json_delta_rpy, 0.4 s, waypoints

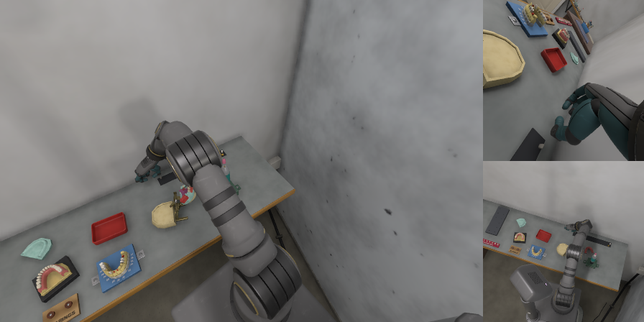R 590 60 59, 19 -2 -98, 12 99 0, 8, tips 14 24 90, 15 54 91, 6 36 62. Base. Head -39 48. Camera 2 109 688, 52 -43 -74, -63 -78 0

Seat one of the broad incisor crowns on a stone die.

{"arm": {"position": {"x": 32.2, "y": -38.2, "z": -31.5}, "rotation": {"roll": -0.4, "pitch": -2.4, "yaw": -2.4}, "grip": 0.11, "thumb": {"thumb_x": 0.0, "thumb_y": -0.1, "thumb_z": -0.1}, "index": {"index_x": 0.0, "index_y": 0.0, "index_z": -0.1}, "middle": {"middle_x": 0.0, "middle_y": 0.0, "middle_z": 0.2}}, "base": {"forward": -0.1, "left": 0.0, "turn_left": 0.0}}
